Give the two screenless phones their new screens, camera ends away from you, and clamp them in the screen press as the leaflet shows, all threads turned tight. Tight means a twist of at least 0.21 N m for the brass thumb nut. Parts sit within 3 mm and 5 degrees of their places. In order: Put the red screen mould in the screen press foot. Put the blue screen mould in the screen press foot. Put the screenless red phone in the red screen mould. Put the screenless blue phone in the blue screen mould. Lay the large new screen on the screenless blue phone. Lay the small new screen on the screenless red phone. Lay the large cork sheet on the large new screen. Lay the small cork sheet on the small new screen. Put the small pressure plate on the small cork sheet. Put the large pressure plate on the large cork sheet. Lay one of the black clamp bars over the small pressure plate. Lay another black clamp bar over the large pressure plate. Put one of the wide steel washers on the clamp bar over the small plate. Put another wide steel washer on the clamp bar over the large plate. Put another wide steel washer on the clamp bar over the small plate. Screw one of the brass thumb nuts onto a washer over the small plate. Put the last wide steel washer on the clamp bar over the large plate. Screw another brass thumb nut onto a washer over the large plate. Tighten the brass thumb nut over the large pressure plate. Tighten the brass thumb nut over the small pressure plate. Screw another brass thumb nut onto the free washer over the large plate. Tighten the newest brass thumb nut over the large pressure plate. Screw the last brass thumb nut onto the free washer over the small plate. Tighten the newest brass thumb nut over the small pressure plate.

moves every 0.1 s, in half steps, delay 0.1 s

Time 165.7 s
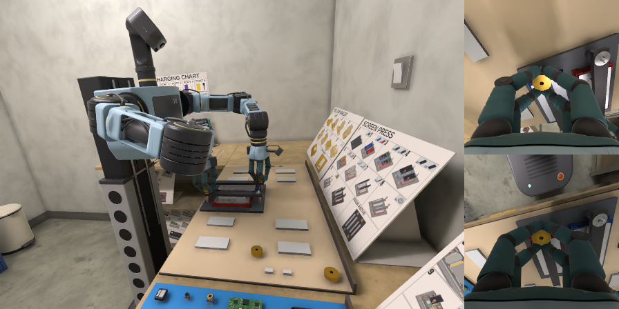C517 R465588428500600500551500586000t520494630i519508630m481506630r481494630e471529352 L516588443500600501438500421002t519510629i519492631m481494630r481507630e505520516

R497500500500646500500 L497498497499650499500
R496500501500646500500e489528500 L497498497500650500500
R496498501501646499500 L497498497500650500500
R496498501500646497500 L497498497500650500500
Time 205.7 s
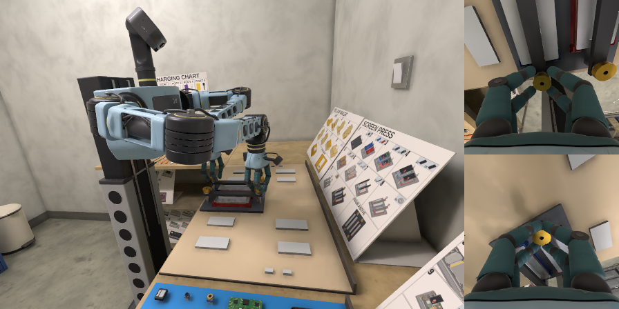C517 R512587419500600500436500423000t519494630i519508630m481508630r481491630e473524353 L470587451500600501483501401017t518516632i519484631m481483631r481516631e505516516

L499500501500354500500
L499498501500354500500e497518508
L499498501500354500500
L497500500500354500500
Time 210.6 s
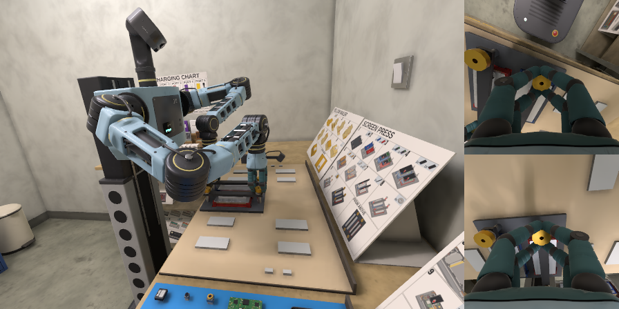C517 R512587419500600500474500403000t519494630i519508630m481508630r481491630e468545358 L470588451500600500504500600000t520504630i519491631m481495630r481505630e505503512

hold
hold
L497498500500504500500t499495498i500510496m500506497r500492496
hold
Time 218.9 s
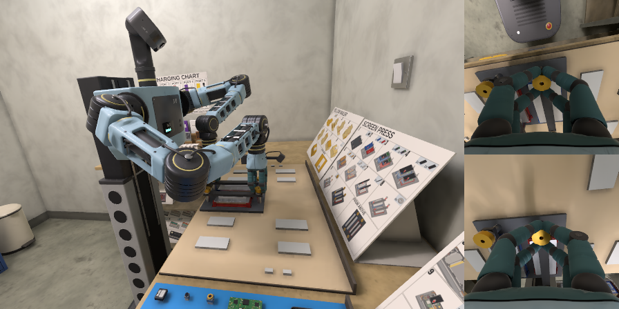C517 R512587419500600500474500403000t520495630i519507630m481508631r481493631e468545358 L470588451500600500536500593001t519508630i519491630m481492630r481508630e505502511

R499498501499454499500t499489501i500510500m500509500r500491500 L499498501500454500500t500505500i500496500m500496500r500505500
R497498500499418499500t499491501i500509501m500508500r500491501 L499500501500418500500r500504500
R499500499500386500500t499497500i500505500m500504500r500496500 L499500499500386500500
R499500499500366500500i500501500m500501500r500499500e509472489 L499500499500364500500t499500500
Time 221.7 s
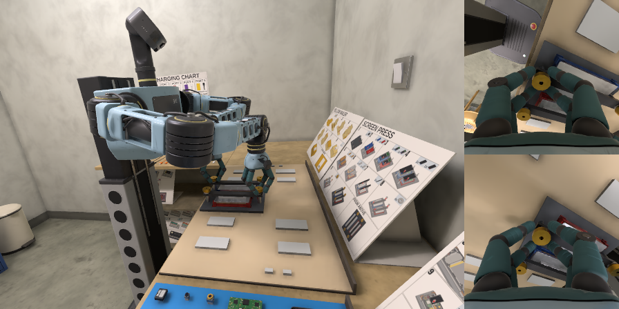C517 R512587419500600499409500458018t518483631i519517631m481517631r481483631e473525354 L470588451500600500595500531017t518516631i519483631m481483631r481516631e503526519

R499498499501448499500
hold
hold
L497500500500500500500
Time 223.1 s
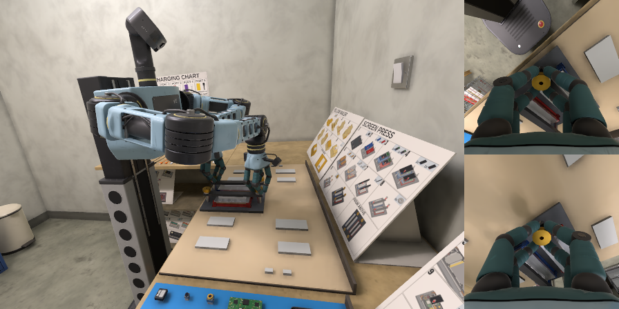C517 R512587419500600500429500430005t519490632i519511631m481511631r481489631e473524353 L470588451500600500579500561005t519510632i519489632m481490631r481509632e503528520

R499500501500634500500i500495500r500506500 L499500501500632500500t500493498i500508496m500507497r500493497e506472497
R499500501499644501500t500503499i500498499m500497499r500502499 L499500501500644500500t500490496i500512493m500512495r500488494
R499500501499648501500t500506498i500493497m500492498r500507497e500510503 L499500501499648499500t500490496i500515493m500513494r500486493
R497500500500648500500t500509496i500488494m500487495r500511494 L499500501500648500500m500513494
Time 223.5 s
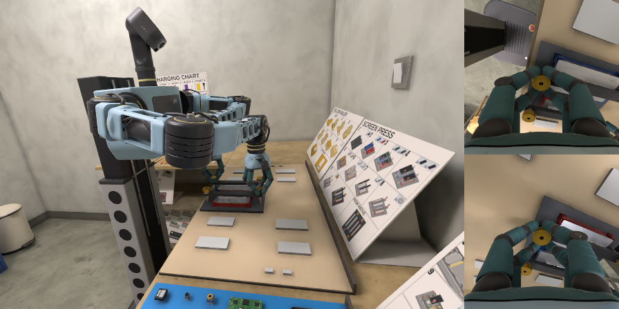C517 R512587419500600500400500501004t519489631i519509632m481512631r481491632e473527354 L470588451500600500599500487000t519507630i519491631m481492631r481508631e504523518

R497500500500648500500t500509496i500486493m500487494r500514493 L499498501500648500500t499493497e504468493
R499500499500648500500t500508496m500487494 L500498500500648500500i500513494
R499498499500648500500 L500498500500648500500
R499498499500650500500 L499498501500648500500
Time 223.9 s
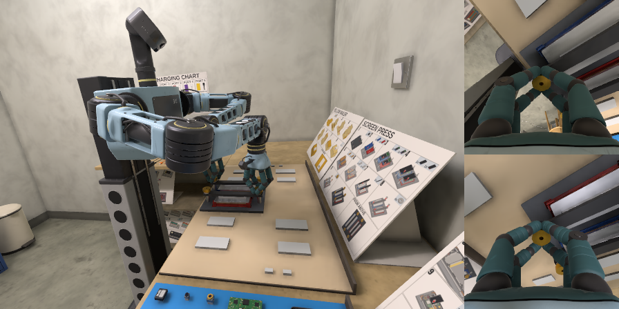C517 R512588419500600500437500578000t519493629i519507631m481508630r481493631e472529354 L470588451499600500553500415000t519506630i519492631m481492630r481508631e505518517

R499498499500650500500t499506498e499514504 L499498501499648499500
R499498499499648501500 L499498501499648499500
R497498500500648500500 L500498500499648499500
R497498500500648500500e496514501 L500498500500650500500e501472490
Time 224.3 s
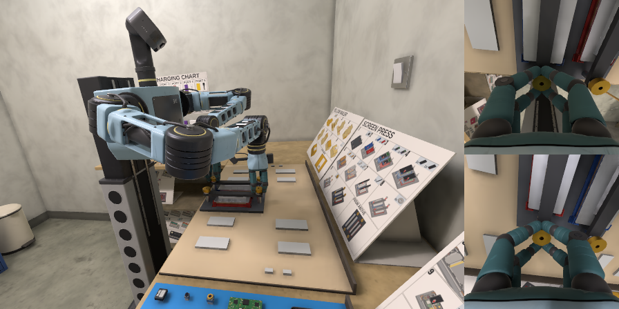C517 R512588419500600500510500600000t519494630i519507631m481508630r481493630e471531354 L470588451500600500479500402000t519506630i519492631m481493630r481508631e505515516

R497498500500648500500 L500498500500650500500
R497498500500648500500 L500498500500648500500
R497498500500648500500 L500500500499648499500
R497498500500650500500e494520503 L500498500499648499500
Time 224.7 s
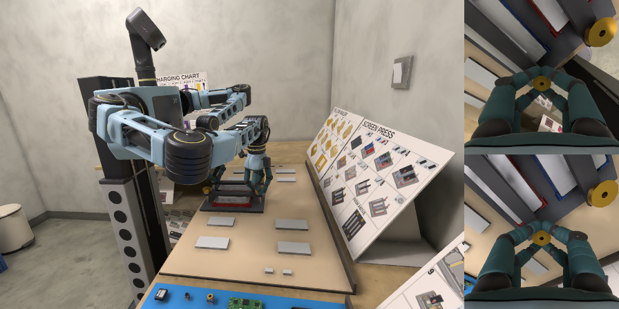C517 R512588419500600500583500556000t519494630i519507631m481508630r481493630e471534354 L470588451499600500411500454000t519506630i519492631m481493630r481508631e505511515

R497498500500650500500 L500498500500648500500
R497498500500648500500 L500498500500648500500
R497498500500648500500e496518504 L500498500500648500500e499476490
R497498500500648500500 L499500501499648499500
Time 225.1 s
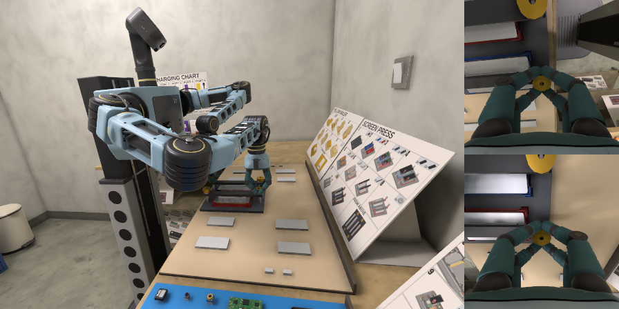C517 R512588419500600501596500471000t519494630i519507631m481508630r481493630e470538355 L470588451500600500408500539000t519506630i519492631m481493630r481508631e505508514

R497498500499648499500 L499500501499648499500
R497498500499648499500 L499498501500648500500
R499498501499648499500 L500498500501648499500
R499498501500640500500e494522511 L500500500501640499500
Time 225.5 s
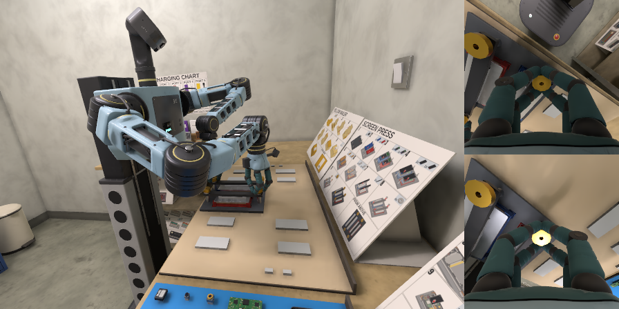C517 R512588419500600500539500408000t519494630i519507631m481507630r481493630e468542356 L470588451500600500472500596000t519506630i519492631m481493630r481508631e505504512

R499498501500600500500 L500500500500600500500
L500498500500552500500
R499498501500518500500
hold
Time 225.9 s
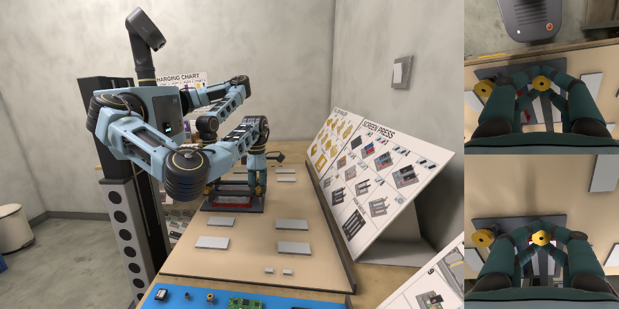C517 R512588419500600500475500403000t519494630i519507631m481507630r481493630e468545357 L470588451500600500535500594000t519506630i519492631m481493630r481508631e505502511

hold
R499498501500496500500 L499498501500498500500t499494497m500511495
R499498501500490500500t499502498i500493496m500494497r500507496 L499498501500492500500t499498498i500508496m500506497r500492496
R499498501500474500500t499495500i500502499m500503500r500498499 L499498501500474500500t499505500i500499499m500497500r500501499
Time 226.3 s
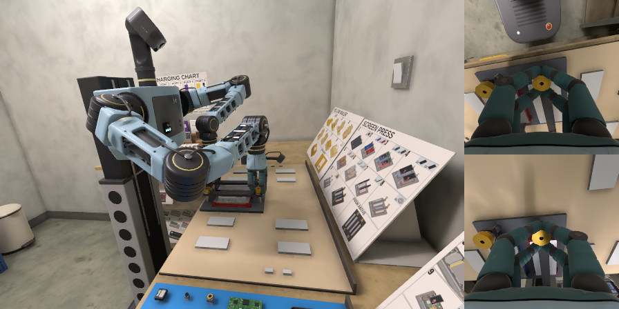C517 R512588419500600500474500403000t519494630i519507631m481507630r481493630e468545357 L470588451500600500536500593000t519506630i519492631m481493630r481508631e505502511

R499498501499454499500t499490501i500509500m500509501r500491500 L500498500500452500500t499510501i500493500m500491501r500508500
R499498501499418499500t499490502i500509501m500509501r500491501 L500498500499418499500t499509501i500492500m500491500r500509500
R497498500500386500500t499491502i500509501m500509501r500491501 L499498501499386499500t499508501i500492500m500492500r500509500e500510506
R499498499500364500500t500497501r500495501e509472489 L499500501500364500500t500503500i500494500m500496500r500505500
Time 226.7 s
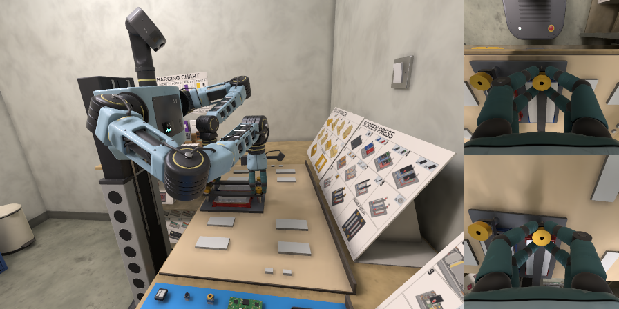C517 R512588419501600500499500400012t518486630i519513631m481513631r481487630e468544357 L470588451500600500512500599012t519514631i519487631m481486631r481513631e505503512

R499498499500358500500i500502500m500501500r500499500 L497500500500356500500i500498500m500499500r500501500
R500498500500356500500t500501500 L497500500500356500500t500499500
R497500500500354500500i500499500 L497500500500356500500t500499500i500501500m500501500
R497500500500354500500 L499500501500354500500
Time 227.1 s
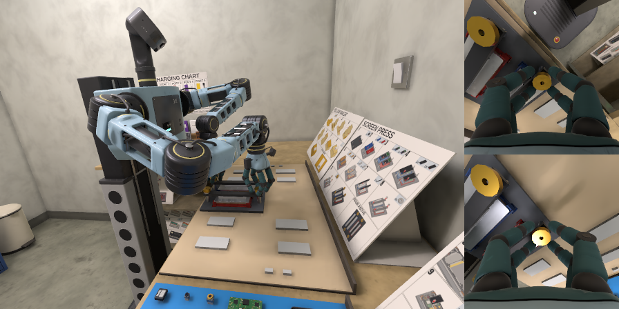C517 R512588419501600500579500439019t518483631i519518631m481517631r481483631e469539355 L470588451500600500428500569019t518517631i519482631m481483631r481517631e505507513

R497498500500354500500e506476494 L497500500500354500500i500501500e500516508
R499498501500354500500 L497498500499354499500
R499498501500354500500 L497498500499354499500
R499500501500354500500 L499500501500354500500
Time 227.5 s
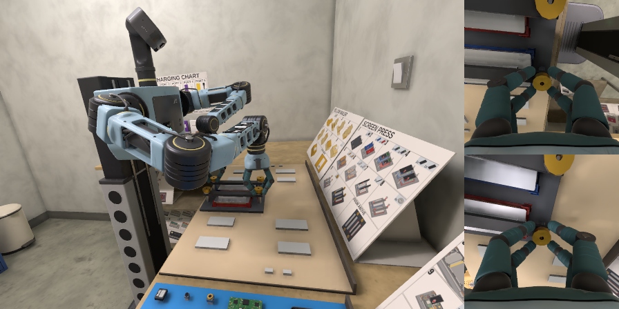C517 R512588419500600500598499521018t518483631i519517631m481517631r481483631e470535354 L470588451500600500401500490017t518517631i519483631m481483631r481517631e505510514

R500498500500356500500 L499500501500354500500
R499500499499356501500e507478499 L500500500500356500500e499518507
R499498499500354500500 L497500500500356500500
R497498500500354500500 L497500500500354500500
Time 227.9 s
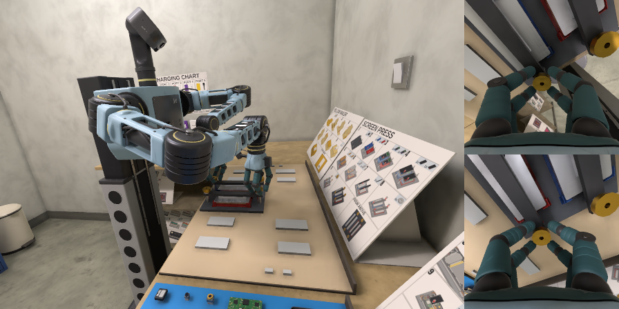C517 R512588419500600500547500588018t518483631i519517631m481517631r481483631e471532354 L470588451500600500443500418017t518517631i519483631m481483631r481517631e505513516

R499498501500354500500 L497500500500354500500
R499500501500354500500 L499500501500354500500
R499498501500354500500 L499498501500354500500
R497498500500354500500e507480501 L499498501500354500500e494520506
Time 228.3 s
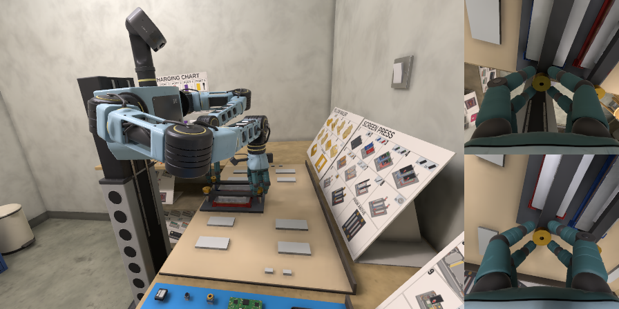C517 R512588419500600500463499593018t518483631i519517631m481517631r481483631e472530354 L470588451499600500526500403017t518517631i519483631m481483631r481517631e505518518

R497498500500354500500 L497500500500354500500
R497500500500354500500 L497500500500356500500
R499500501499356499500 L497500500500364500500
R499498501499356499500 L499500499500402500500
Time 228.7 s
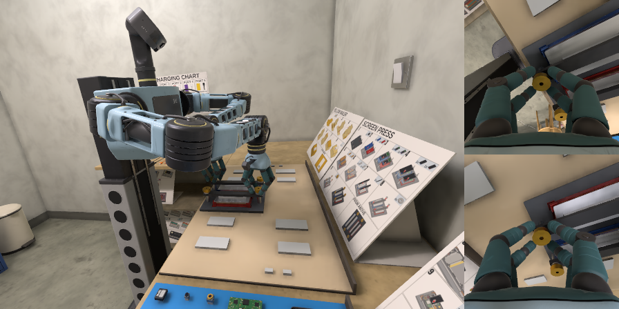C517 R512588419499600500409499542018t518483631i519517631m481517631r481483631e472527354 L470588451500600499585500448017t518517631i519483631m481483631r481517631e504521518

R499498501500354500500
R497498500500354500500e503486500
R497500500500362500500
R497498500500402500500 L499498501
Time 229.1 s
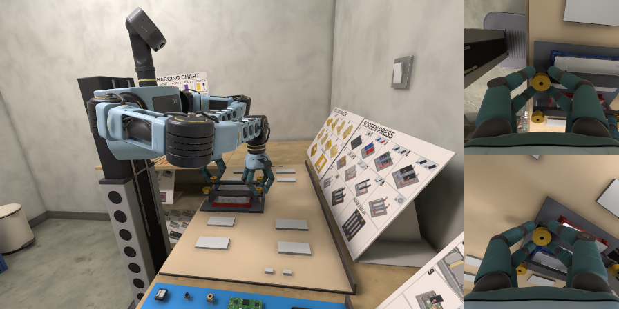C517 R512588419500600499409499458018t518483631i519517631m481517631r481483631e473525354 L470588451500600499599500488017t518517631i519483631m481483631r481517631e504524519

hold
hold
hold
hold
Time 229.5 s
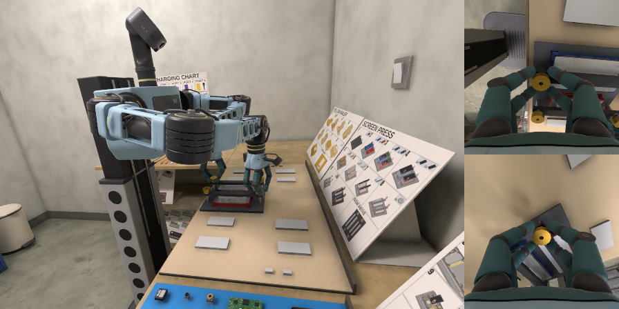C517 R512588419500600499435499424018t518483631i519517631m481517631r481483631e473524354 L470588451500600499599500488017t518517631i519483631m481483631r481517631e504524519

R499500499501504499500t500506500i500495500m500495500r500505500 L497500500500502500500t500495500i500505500m500504500r500496500
R499500499501506499500 L497500500500506500500
R500500500501508499500t500506500i500495500r500505500 L497500500501508499500t500495500m500504500r500496500
R499498501500510500500t500506500i500495500m500495500r500505500 L497500500501510499500t500495500i500505500m500504500r500496500
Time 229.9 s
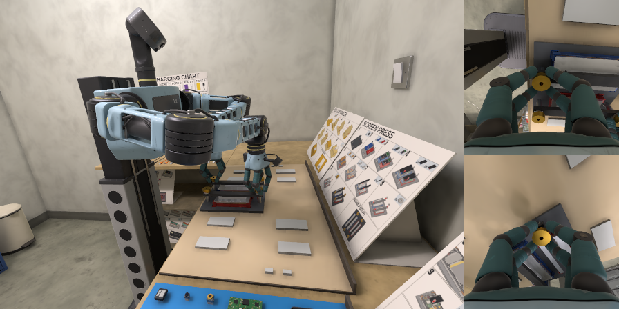C517 R512588419500600500433500426009t518488632i519513631m481513631r481487631e473524353 L470588451500600500599500486009t518512631i519487631m481487631r481514631e504523519

R499498501500512500500t500501500i500495500m500495500r500505500 L499500499500512500500t500495500i500505500m500504500r500496500
R497500500500522500500t500502499i500499500m500499500r500501500 L499500499500520500500t500499500i500505500m500505500r500496500
R497500500500560500500t500505498i500495498m500495498r500505498 L497498500500552500500t500501500i500506500m500499500r500495500
R497500500500602500500t500508496i500490495m500490495r500510495e501504501 L497500500500588500500i500507500r500495500e501476493
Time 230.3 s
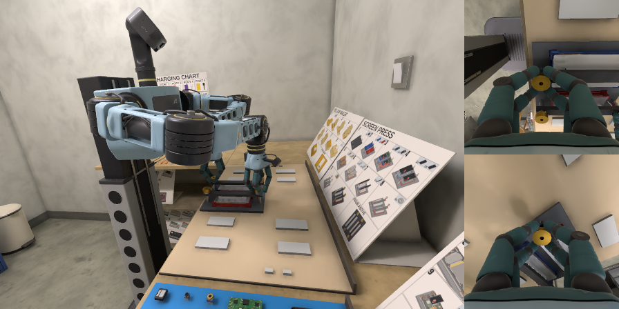C517 R512588419500600500423500436004t518490631i519510631m481512632r481489631e473525353 L470588451500600500596500472005t519510631i519489632m481489631r481510631e504523518

R499500499500632500500t500510496i500487494m500487494r500512494 L497500500500614500500r500495500
R497498500500644500500 L500500500500622500500t500498499i500504498m500503499r500497499
R497498500500648500500t500507497i500490495 L500500500500624500500t500494498i500509495m500509497r500493496
R497498500500648500500 L500500500500626500500t500491497i500514493m500513495r500488494
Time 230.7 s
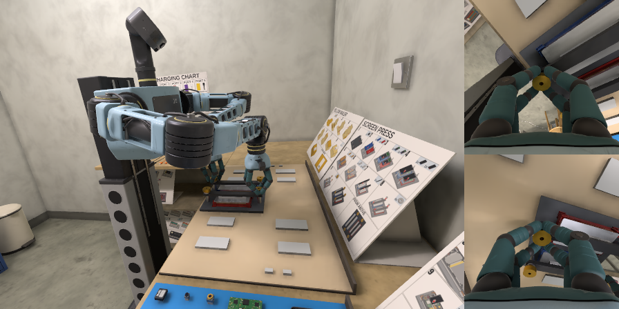C517 R512588419500600500400500501000t519493630i519508630m481509630r481492630e473526353 L470588451500600500564500423003t519510631i519491633m481488631r481509632e505519517

R499498501500648500500e499510501 L497498500500626500500t500492496i500516492m500513494r500486493
R499498501500648500500 L497498500499624499500t500493497m500513494r500486493
R500498500500648500500 L497498500499608499500m500512495r500487494
R500498500500648500500 L499498499499592499500
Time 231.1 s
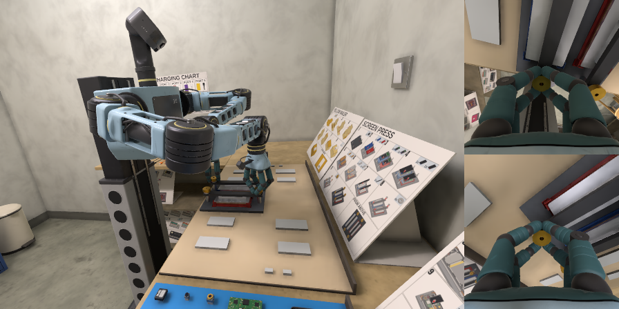C517 R512588419500600500437500578000t519494630i519508630m481509630r481492630e472528354 L470588451500600500495500400000t519507630i519493631m481491630r481508631e505516516

R499498501500648500500 L500498500500580500500t499495498i500512494m500510496r500489495
R500498500500648500500e499514504 L500498500500576500500t499497499i500511495m500507497r500491496e500482494
R500498500500648500500 L500498500500574500500t499496498i500512494m500509496r500489495
R500498500500648500500 L499498499500574500500t499495498i500513494m500510496r500488495
